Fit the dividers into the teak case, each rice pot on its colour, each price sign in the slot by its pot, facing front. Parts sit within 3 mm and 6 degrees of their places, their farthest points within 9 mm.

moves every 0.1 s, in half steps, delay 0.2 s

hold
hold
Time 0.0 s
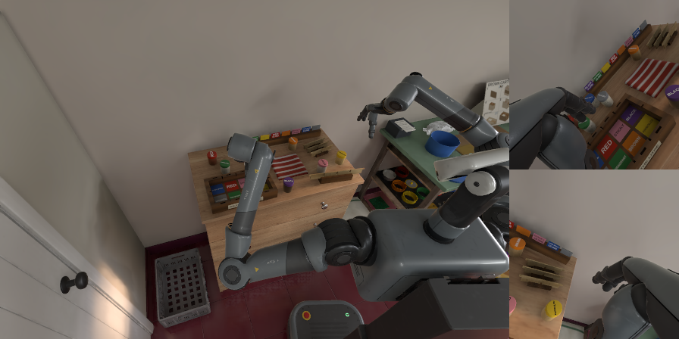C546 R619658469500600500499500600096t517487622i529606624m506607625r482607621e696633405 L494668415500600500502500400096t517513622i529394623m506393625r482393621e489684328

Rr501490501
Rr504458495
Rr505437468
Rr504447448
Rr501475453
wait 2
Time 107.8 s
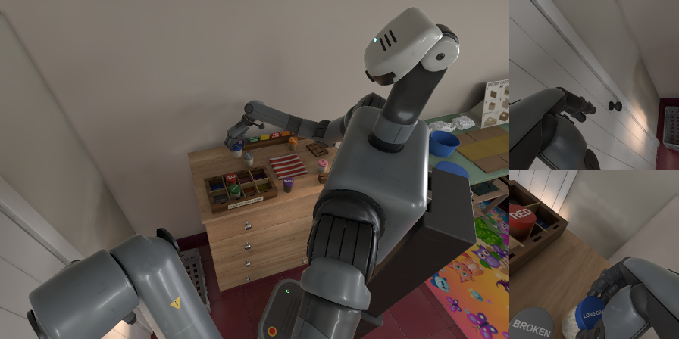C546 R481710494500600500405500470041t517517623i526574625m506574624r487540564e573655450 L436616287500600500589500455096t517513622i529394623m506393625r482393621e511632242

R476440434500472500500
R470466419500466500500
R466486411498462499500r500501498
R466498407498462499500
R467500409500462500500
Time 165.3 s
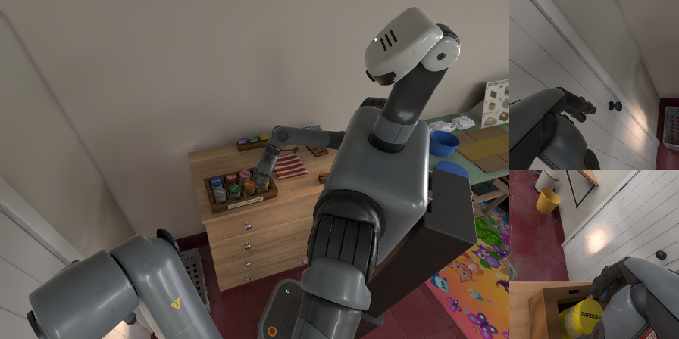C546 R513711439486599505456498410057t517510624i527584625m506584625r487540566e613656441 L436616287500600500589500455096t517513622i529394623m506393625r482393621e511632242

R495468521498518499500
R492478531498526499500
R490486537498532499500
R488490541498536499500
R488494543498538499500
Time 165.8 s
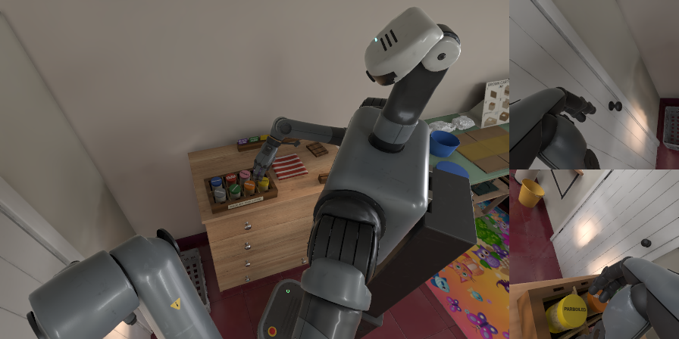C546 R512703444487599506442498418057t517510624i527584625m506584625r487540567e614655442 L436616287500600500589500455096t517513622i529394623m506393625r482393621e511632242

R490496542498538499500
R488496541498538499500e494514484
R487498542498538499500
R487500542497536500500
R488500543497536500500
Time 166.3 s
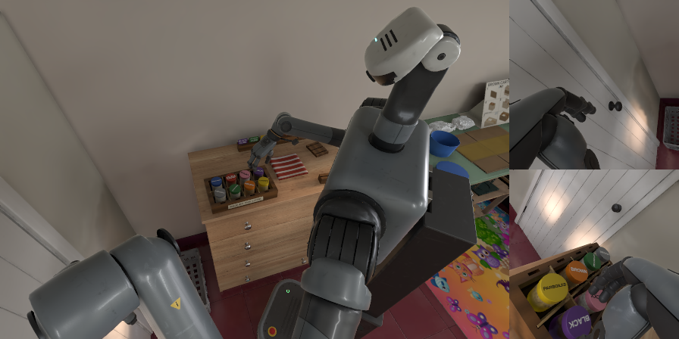C546 R509701455491599508418497444057t517510624i527584625m506584625r487540567e615657439 L436616287500600500589500455096t517513622i529394623m506393625r482393621e511632242

R488498543498538499500
R490500542498538499500
R488500541497538500500
R488500541499538502500
R488500543500538500500
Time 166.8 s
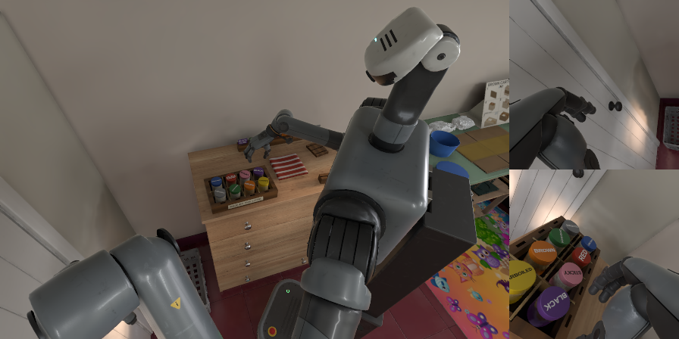C546 R506702467494600508403496475057t517510624i527584625m506584625r487540567e612660436 L436616287500600500589500455096t517513622i529394623m506393625r482393621e511632242

R488500543498536499500
R488500543497536500500
R488500543499538502500
R488500541499538502500e467520481
R488498541499538502500
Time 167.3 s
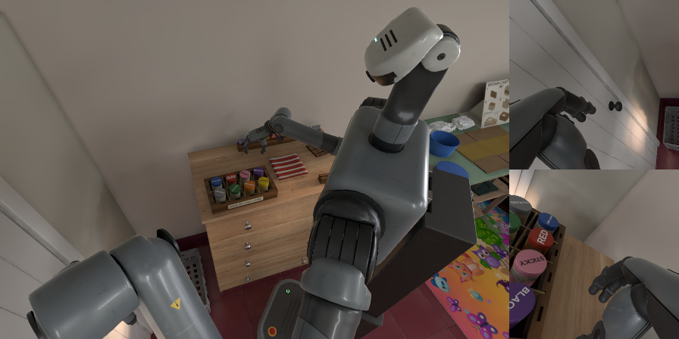C546 R502701479497600507401496510057t517510624i527584625m506584625r487540567e606664433 L436616287500600500589500455096t517513622i529394623m506393625r482393621e511632242

R490498542499536502500
R490500542499536502500
R488500543499538502500
R488500543500538500500
R488500543500538500500
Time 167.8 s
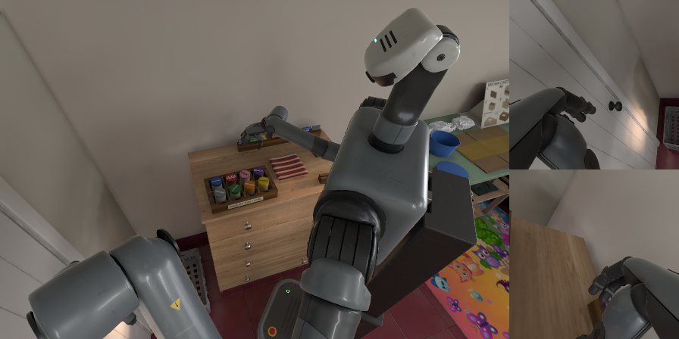C546 R499701490497600506410495544057t517510624i527584625m506584625r487540567e597668429 L436616287500600500589500455096t517513622i529394623m506393625r482393621e511632242

R488500541499538502500
R488500541499538502500
R490502542500536503500
R488502543500536503500
R488504541499536502500
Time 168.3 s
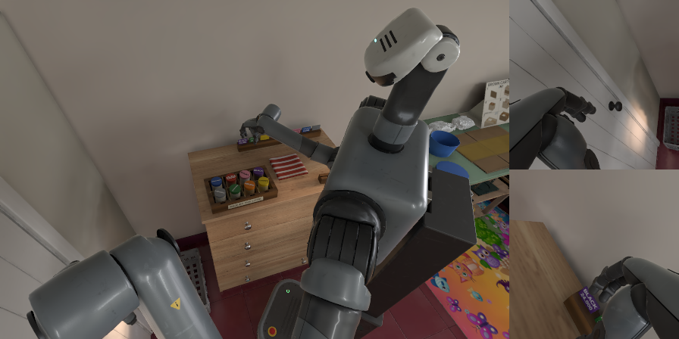C546 R496701501498600505431495572057t517510624i527584625m506584625r487540567e585669428 L436616287500600500589500455096t517513622i529394623m506393625r482393621e511632242

R490506537500534500500
R491510533502530501500
R493512527502524501500
R496514519502516501500
R499516509500508500500
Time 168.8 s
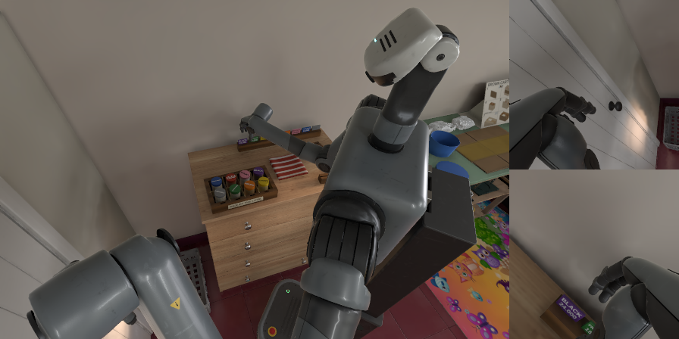C546 R493703511498600506456494590057t517510624i527584625m506584625r487540567e574668429 L436616287500600500589500455096t517513622i529394623m506393625r482393621e511632242

R500514503500504500500
hold
R500502500
hold
hold
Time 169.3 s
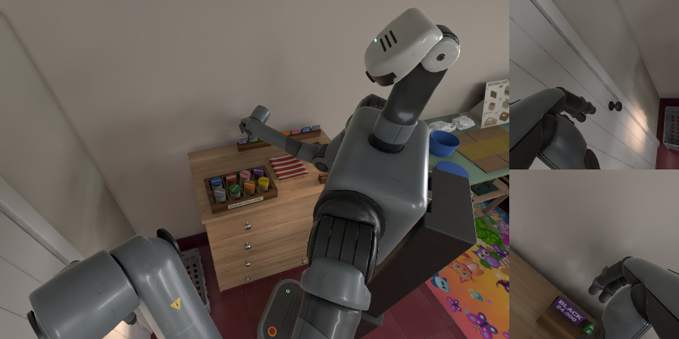C546 R493706513498600506462494592057t517510624i527584625m506584625r487540567e571668429 L436616287500600500589500455096t517513622i529394623m506393625r482393621e511632242

R483506503t500505500i500495500m500494500
R471514506t500511500i499489500m500489500
R478520504t500511500i499489500m500488500
R492524501t500511500i499488500m500489500
R498520499t500504500i499494500m500494500
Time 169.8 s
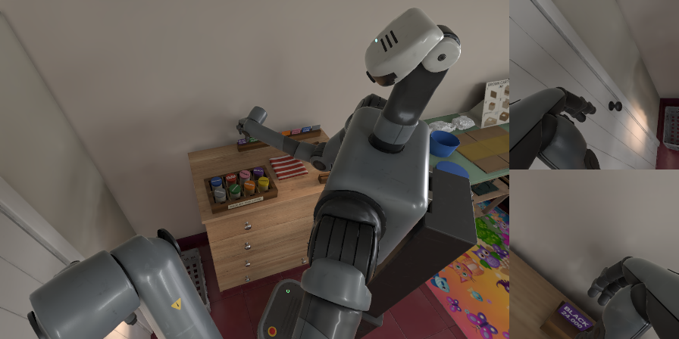C546 R489708514498600506462494592044t517516624i526577625m506576625r487540567e568667430 L436616287500600500589500455096t517513622i529394623m506393625r482393621e511632242

R503514500t500503500i500496500
R503508500t500500499i500498499m500499499
Rt500505499i500496499m500497499r500500499
Rt500502500i500499500m500499500r500501500
Rt500503500i500499500m500499500
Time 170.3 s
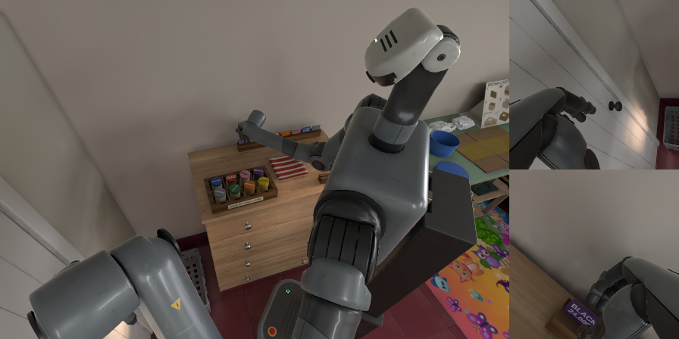C546 R489712514498600506462494592028t517524623i525567625m506568624r487540567e567666430 L436616287500600500589500455096t517513622i529394623m506393625r482393621e511632242

Rt500500501i500499500m500499500r500500501
R500500500t500504500i500495500m500495500
R500502500t500504500
Rt500506500i500496500m500495500
Ri500495500m500495500
Rt500504500i500495500m500495500
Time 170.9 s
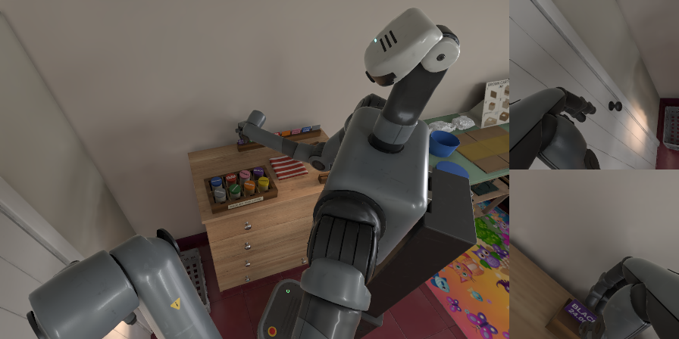C546 R489713514498600506462494592018t517528624i525563625m506563624r487540567e567666430 L436616287500600500589500455096t517513622i529394623m506393625r482393621e511632242

Rt500505500i500495500m500495500
Rt500505500i500495500m500495500
Rt500505500i500495500m500495500
Rt500505500i500495500m500495500
Rt500503499i500498499m500499499
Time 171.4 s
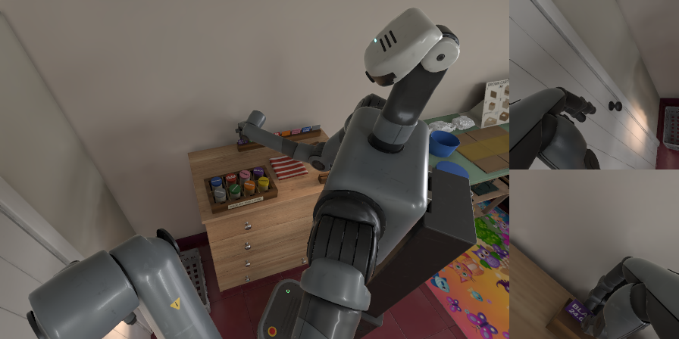C546 R489713514498600506462494592006t517535624i524557625m506557625r487540567e567666430 L436616287500600500589500455096t517513622i529394623m506393625r482393621e511632242

Rt501509497i500496498m500497498r500500498
R500494500t502515494i500494497m500495496r500500497
R500482500t502516494i499492497m500494497
R502472501i499491497m500493497r500500497
R502464497r500500497
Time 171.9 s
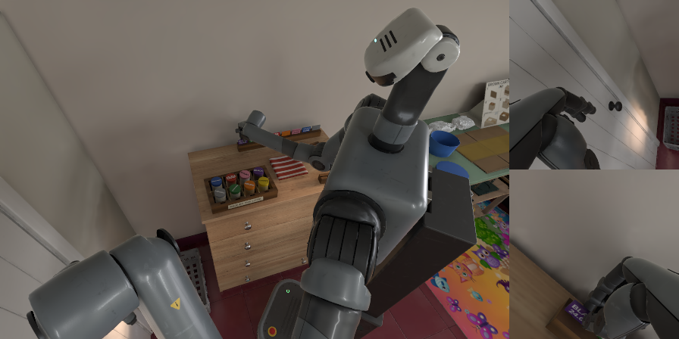C546 R489712514498600506462494592000t517538623i524554625m506554624r487540565e567666430 L436616287500600500589500455096t517513622i529394623m506393625r482393621e511632242

R508462481r500500497
R512462462r500500497
R522468439e541516473
R528478417500498500500r500500497e561518470
R533488406e571518470
